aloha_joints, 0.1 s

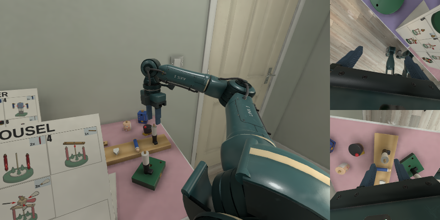R joints 125 72 -108 99 -77 104 127, 412 -406 146, -1 0 -100, -98 18 1, 46. L joints -23 139 39 87 -46 97 -154, 429 307 278, 0 0 -100, 0 -100 0, 110. Torso joints 244. Base. Head -52 25. Camera 86 -72 403, 56 -71 -42, -78 -62 0
[-0.394, 2.422, 0.683, 1.512, -0.804, 1.698, -2.687, 1.00, 2.190, 1.263, -1.886, 1.728, -1.343, 1.821, 2.214, 0.42, 0.244, 0.000, 0.000, 0.000, -0.902, 0.434]

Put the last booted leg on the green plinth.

[-0.394, 2.422, 0.683, 1.512, -0.804, 1.699, -2.687, 1.00, 2.173, 1.272, -1.891, 1.741, -1.354, 1.801, 2.212, 0.42, 0.244, 0.000, 0.000, 0.000, -0.901, 0.434]
